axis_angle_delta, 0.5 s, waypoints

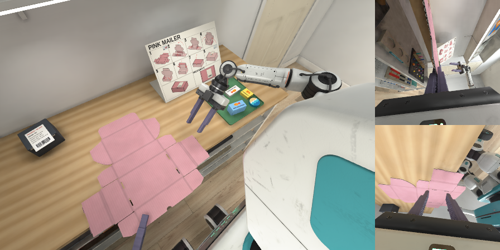R 462 -212 120, -7 66 -75, -100 0 9, 56. L 326 154 2, 64 -77 0, 0 0 100, 2. Base. Camera 189 92 744, 40 -38 -84, -65 -76 3

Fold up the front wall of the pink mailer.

right position: 0.2 0.3 -0.3; rotation: 0.60 0.72 -0.35 5.6
left position: 0.1 -0.1 0.4; rotation: 0.08 1.00 -0.02 8.7; gripper: 0.0
base: 0.0 0.0 0.0
